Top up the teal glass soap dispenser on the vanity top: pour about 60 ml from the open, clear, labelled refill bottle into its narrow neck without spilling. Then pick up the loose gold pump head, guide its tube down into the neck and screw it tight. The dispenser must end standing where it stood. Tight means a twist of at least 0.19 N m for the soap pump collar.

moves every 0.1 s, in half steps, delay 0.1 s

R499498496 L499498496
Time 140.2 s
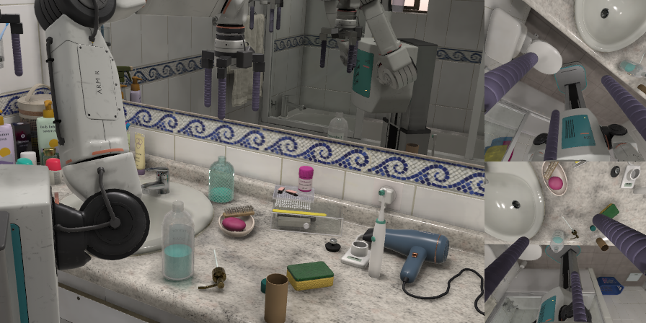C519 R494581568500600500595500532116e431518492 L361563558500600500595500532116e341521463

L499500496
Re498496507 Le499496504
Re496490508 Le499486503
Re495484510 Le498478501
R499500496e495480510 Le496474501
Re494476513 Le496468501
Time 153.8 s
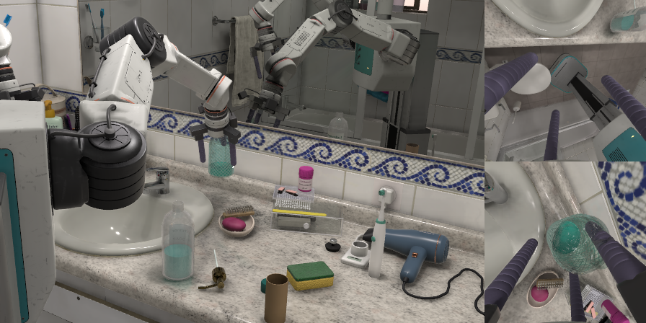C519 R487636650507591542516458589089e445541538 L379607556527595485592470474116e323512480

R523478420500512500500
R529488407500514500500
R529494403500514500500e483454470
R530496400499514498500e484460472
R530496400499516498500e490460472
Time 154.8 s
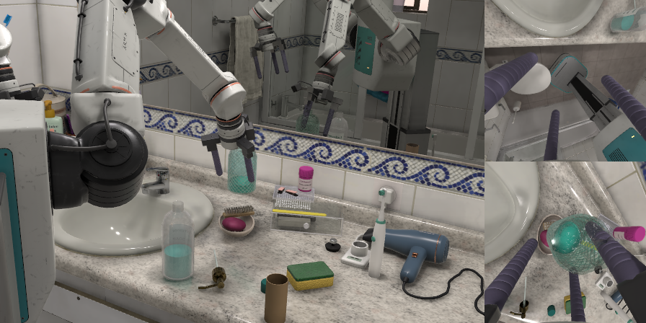C519 R503630602517590539538457582089e440511519 L379607556527595485592470474116e323512480

R529496403499516498500
R530500405499514498500e518472472
R524508417500512500500e526480478
R519520434500510500500
R512538457500506500500
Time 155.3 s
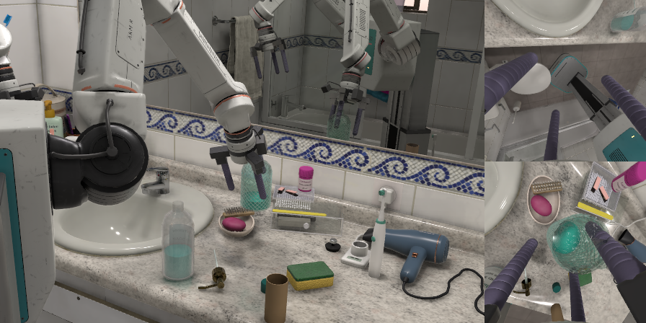C519 R511631577523590536549457576089e447501508 L379607556527595486592470474116e323512480

R507550476500504500500
R504554486
R500548494
R497546497
R497548497e591534504
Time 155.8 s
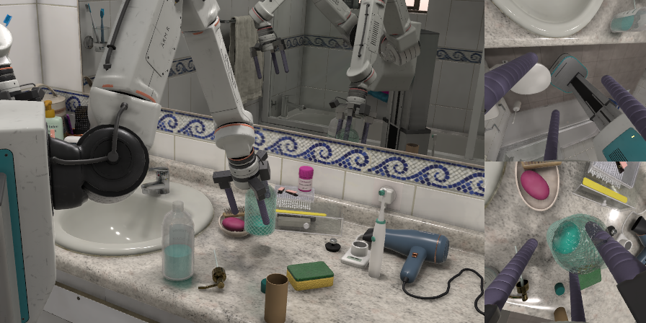C519 R514644571524591534552458574089e472502506 L379607556527595486592470474116e323512480

R497546497e568538512
R497536497e543532514
R497524497
R497510497 L497498497
R499502496500500500516
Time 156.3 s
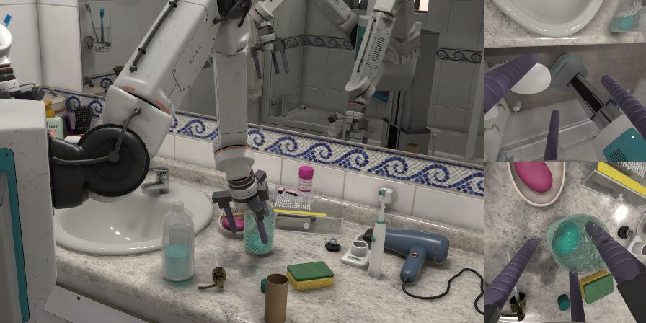C519 R513657571524591535552458574089e489509508 L379607556527595486592470474116e323512480

Re489504510
hold
hold
hold
hold
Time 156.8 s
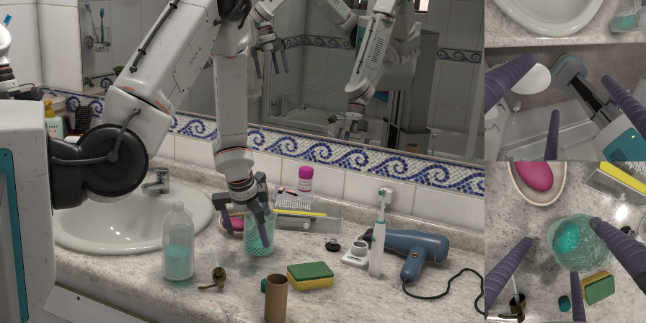C519 R513657571524591535552458574105e489510508 L378607556527595486592470474116e323512480

R499498496
hold
hold
R499498496
hold
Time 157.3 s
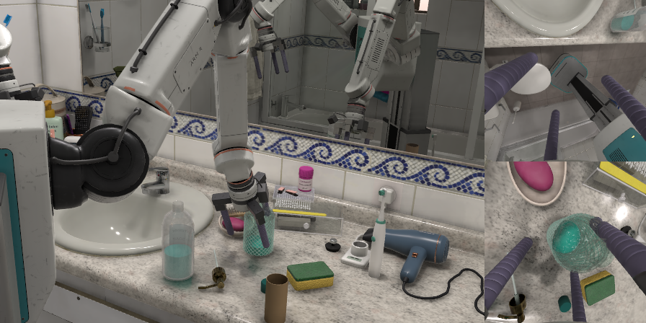C519 R513658571524591535552458574105e489510508 L379607556527595486592470474116e323512480

hold
R496490495
R492478490
R488460483
R486446477
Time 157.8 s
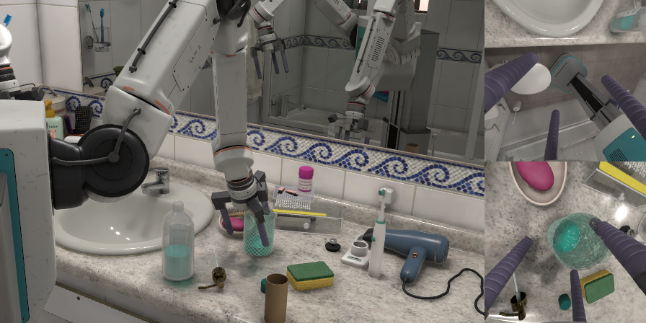C519 R513657570524591535552458574105e488508507 L379607556527595486592470474116e323512480

R482436474501502502500
R481432475502504506503
R484436478503508514500
R486440484504510522507
R488444489503514527500
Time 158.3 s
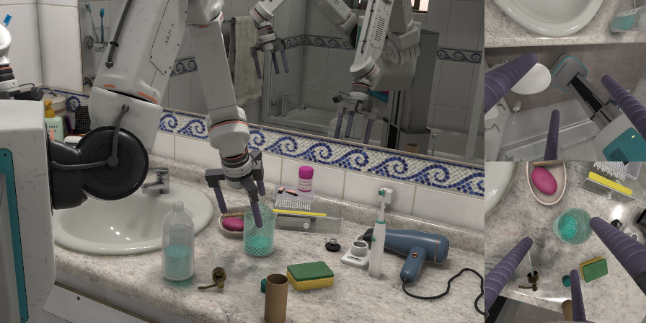C519 R508639564520591536557459572108e471496499 L378607556527595486592470474116e323512480

R488448491502516531503
R485452488505516532500e478490485
R483458481505518532500e500488477
R475470473505518532500e512488474
R469482466505516532500e511492483
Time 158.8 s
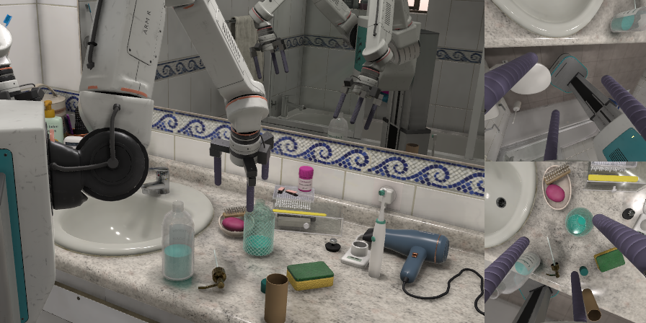C519 R505626561500593538576476560115e461491492 L379607556527595485592470474116e323512480

R466490463505516532500e504498492
R463494460505516532500e501500496
R462496458505518532500e502500499
R463496456505518532500e503502503
R463496456505516532500e505504507
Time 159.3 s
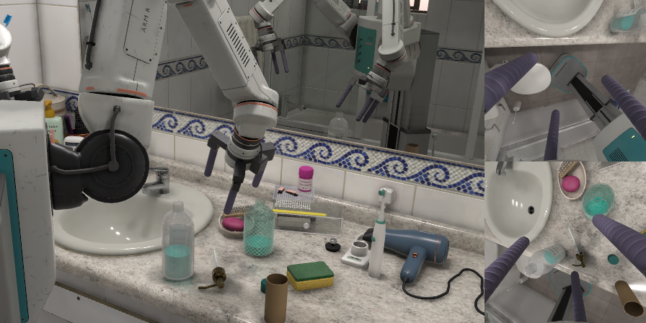C519 R496624552479587544589499546115e462489488 L379607556527595485592470474116e323512480

R464498458505516532500e507506513
R465502461505516532500e516510520
R468510465505516532500e525516527
R472520470505516532500e539526537
R475528473505518532500e550534546
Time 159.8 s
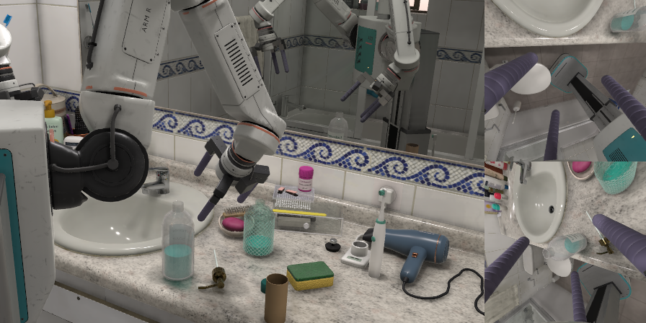C519 R487624542463577552592522533115e465491491 L379607556527595486592470474116e323512480

R476532475505518532500e561544553
R479536476505516532500e571552549
R481536475505516532500e589554530
R481536475505518532500e605554509
R479536476507518531500e606562507
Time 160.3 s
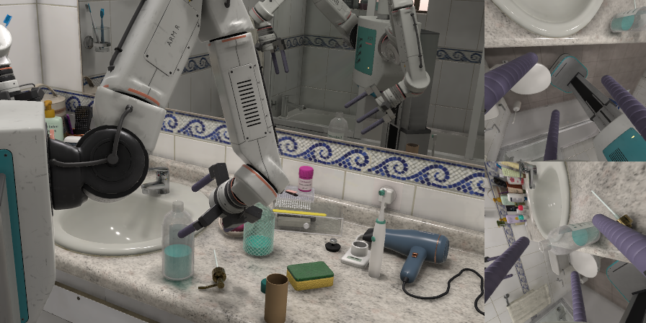C519 R481634535450560563584551518115e483503502 L379607556527595486592470474116e323512480

R479536476507516531500e588574522
R479536478504516530500e574586529
R480536479504516530500e568590525
R482532479504516528500e564588513
R487526481504514524500e560574496
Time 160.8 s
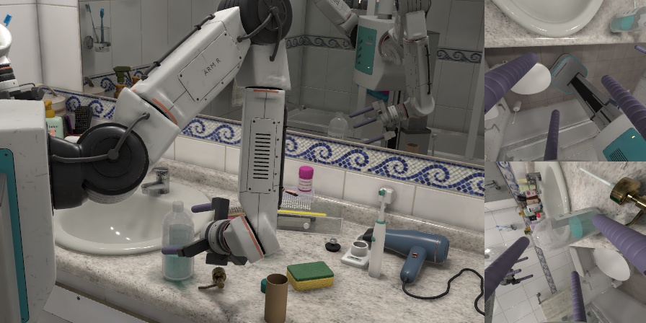C519 R476643530446542573569572509115e507524507 L379607556527595486592470474116e323512480

R490516484503510516500e547552488
R494510489501506510500
R496504495
R497500497501500502500
hold
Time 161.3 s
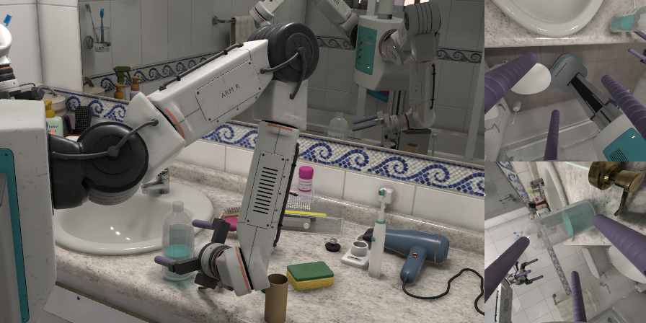C519 R473649526448531579557582505115e518537505 L379607556527595486592470474116e323512480

hold
hold
hold
R499496498
R500498500
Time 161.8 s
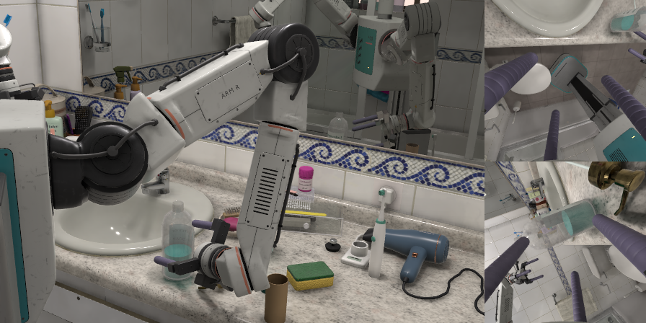C519 R473649526447531579556583505115e519537505 L379607556527595486592470474116e323512480

hold
R499498498
hold
hold
R495500504
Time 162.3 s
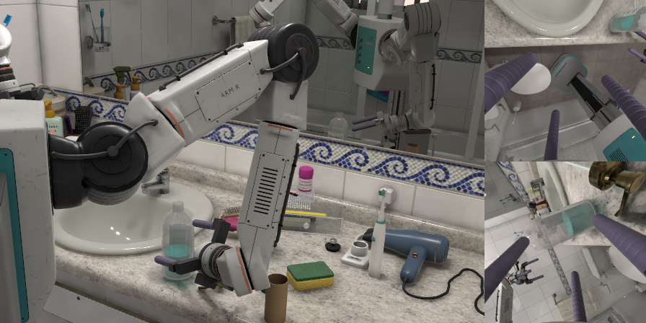C519 R473649527447531579556582505115e518537505 L379607556527595486592470474116e323512480

R489506512
R482512526
R475516538
R471518544
R471516544
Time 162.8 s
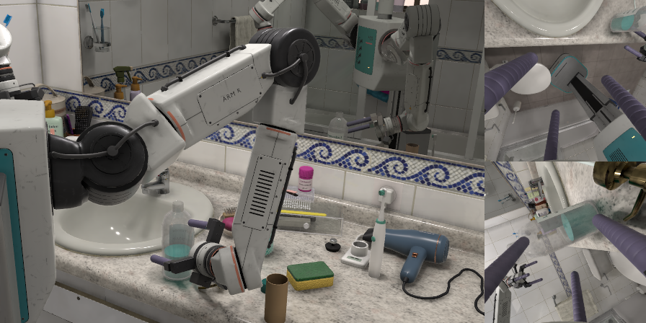C519 R470652531447531579556583505115e519539505 L379607556527595486592470474116e323512480

R472512542
R475506537
R477502530
R479502524e491502512
R487500517e493502509
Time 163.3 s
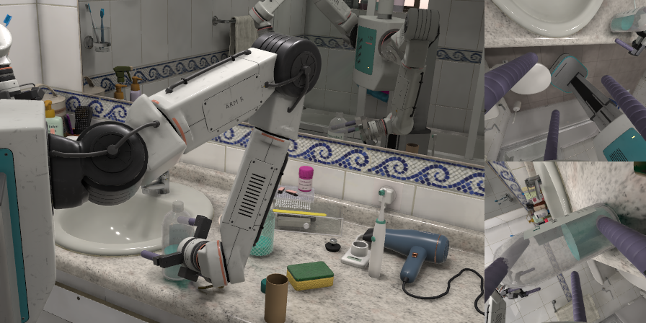C519 R463656544447531579556583505115e520542506 L379607556527595486592470474116e323512480

R491500510
R495498504
hold
hold
R499498496500500500481
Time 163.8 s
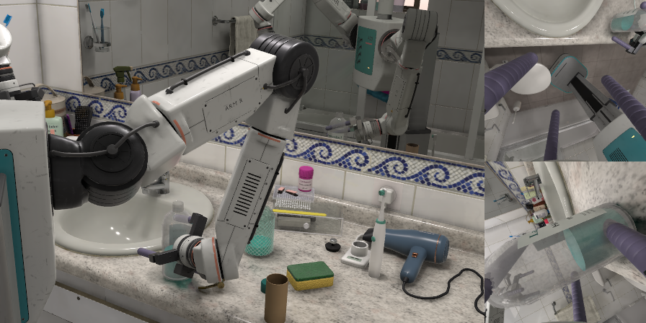C519 R461656547447531579556582505115e519542507 L379607556527595486592470474116e323512480

hold
hold
hold
hold
hold
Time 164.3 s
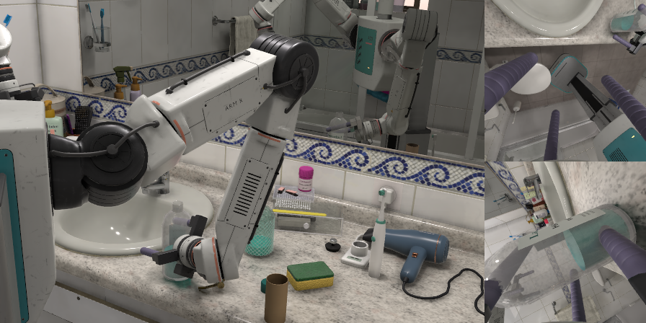C519 R460656547447531579556583505101e519542507 L379607556527595486592470474116e323512480

R499496498500500500493
R499496498500500500504
hold
hold
hold
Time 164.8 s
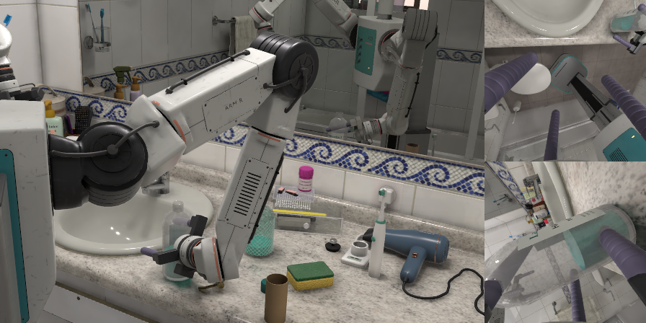C519 R461656547447531579556583505101e519542507 L379607556527595486592470474116e323512480

hold
hold
R499488496
R499476496
R499460498
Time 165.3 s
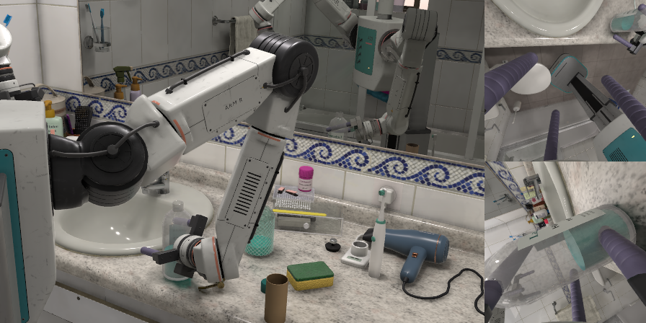C519 R461656547447531579556583505100e519541507 L379607556527595486592470474116e323512480

R503448497500498500500
R514446497497492503500
R527454499493488509500
R543470502488484515500
R554484504487480517500
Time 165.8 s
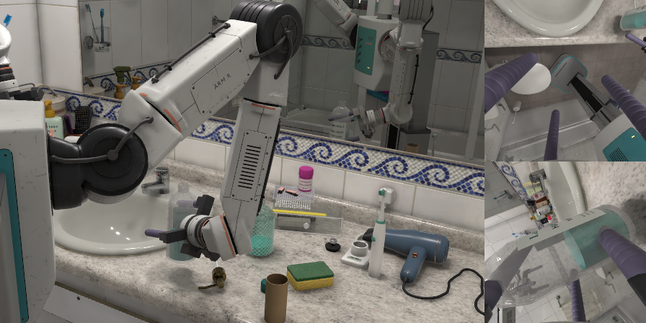C519 R463645547444532576554584505100e510526506 L378607556527595486592470474116e323512480

R563492505485478518500e499502503
R565496503483478519500e506512506
R560496502481478519500
R553494500481480519500
R542494498479486518500
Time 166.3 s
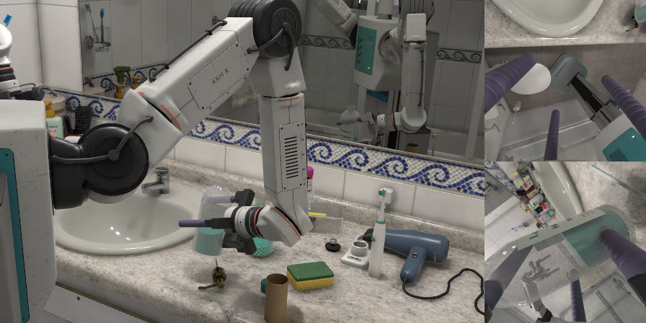C519 R481642548423531556537593499100e511526506 L379607556527595486592470474116e323512480

R529494498477490519500
R512496498476496521500
R502496499474500522500
R499496498471500521500
R499494496471500521500
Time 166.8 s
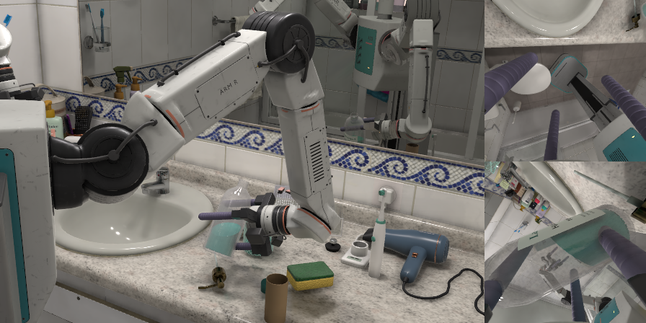C519 R488642549414526543520596482100e516532504 L379607556527595486592470474116e323512480

R499494498473500520500e511520500
R500490500473500520500
R501488502471500521500
R503484503471500521500
R503482503473500520500
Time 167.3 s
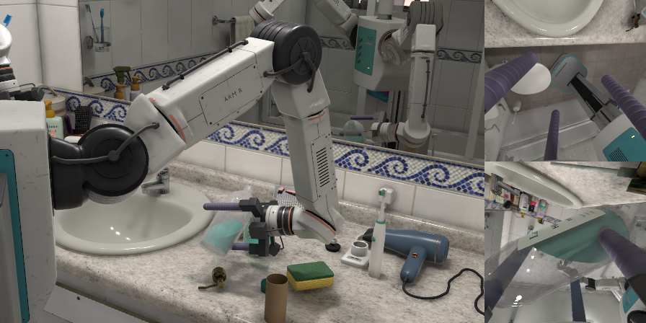C519 R488640549409520536502590456100e520536503 L379607556527595486592470474116e323512480

R504480505474502522500
R505478507474502522500
R506478506473500520500
R505478507474500518500
R505480507480500516500
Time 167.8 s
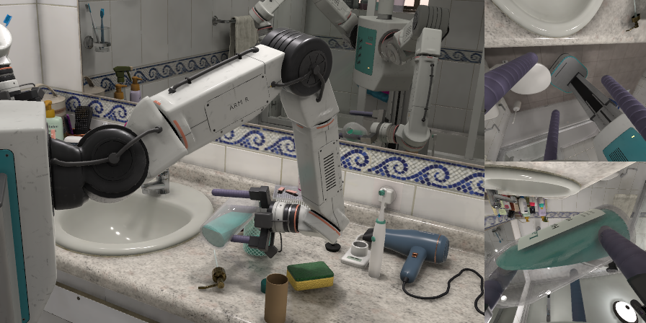C519 R489636551406510533485574434100e524540499 L379607556527595486592470474116e323512480

R503484503487500511500
R503488501492500507500
R499492498495500504500
hold
hold
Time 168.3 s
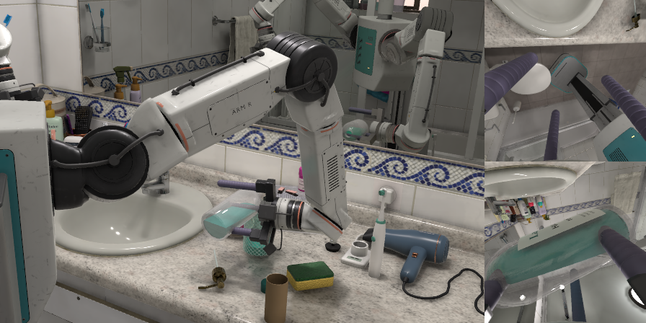C519 R491633553405504531478561424100e526541498 L379607556527595486592470474116e323512480

hold
R499496498500500500500
R499494498498500501500e498504507
R500492500495500504500e497506510
R501492502491500505500e499510509
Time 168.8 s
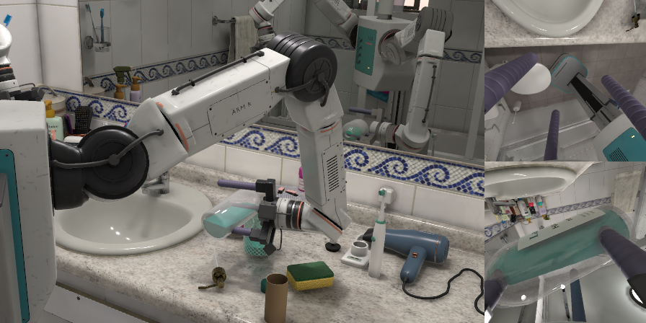C519 R491632553405504531477560423100e525541498 L379607556527595486592470474116e323512480

R501490502492500507500e498508507
R501488502490500508500e498508507
R500490500490500508500
R501490502491500505500
R500492500495500504500
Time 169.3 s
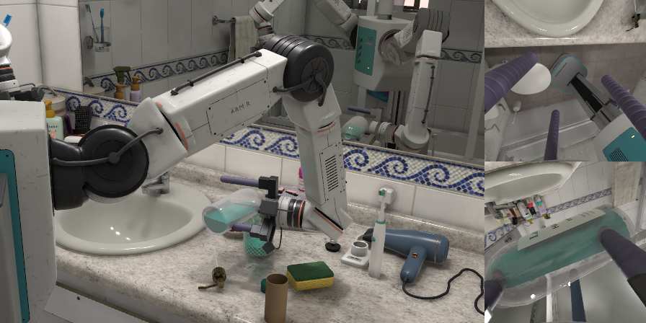C519 R491631554405501531474551418100e525542500 L379607556527595486592470474116e323512480

R499492498497500503500
R499494498
hold
R499496496500500500500
R499494496498500501500
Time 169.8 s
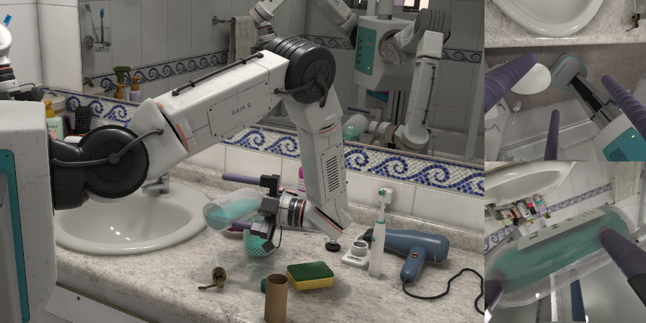C519 R492630555405499531472548416100e525542499 L379607556527595486592470474116e323512480

hold
hold
R499496498498500501500
R499494498
hold
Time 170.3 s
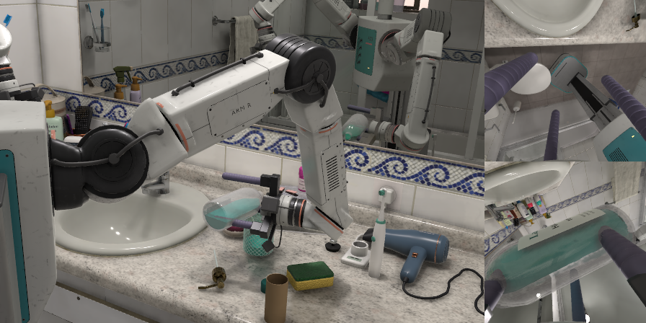C519 R492630555405499531472546416100e525542499 L379607556527595486592470474116e323512480

R499494496501500502500
R499494496499500503500
hold
hold
R497496499
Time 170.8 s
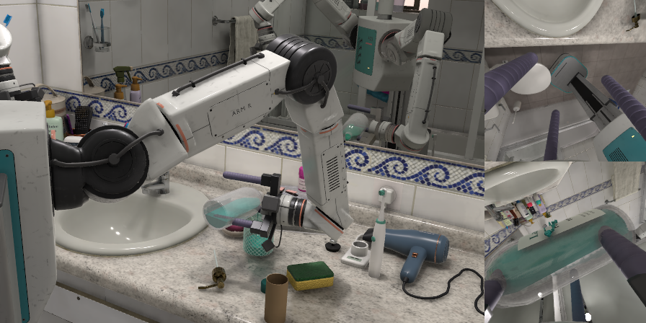C519 R492629555405498531472545415100e526542499 L379607556527595486592470474116e323512480

R497494499498500501500
hold
hold
hold
R499494498498500501500
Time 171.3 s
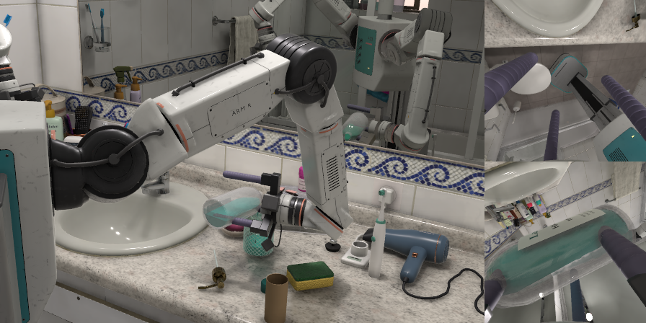C519 R492629555405498531471544415100e526542499 L379607556527595486592470474116e323512480

hold
hold
R499494496501500502500
R499494496499500503500
hold
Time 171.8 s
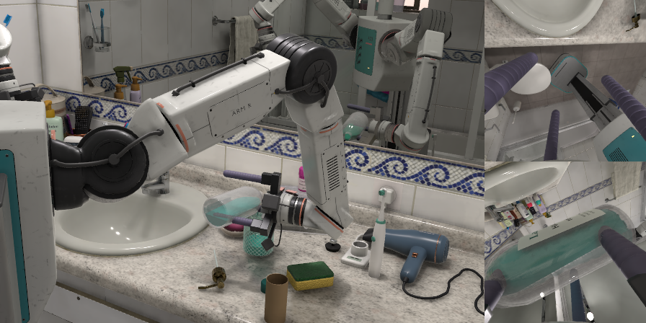C519 R492628555405497531471543414100e526542498 L379607556527595486592470474116e323512480

hold
hold
hold
hold
hold
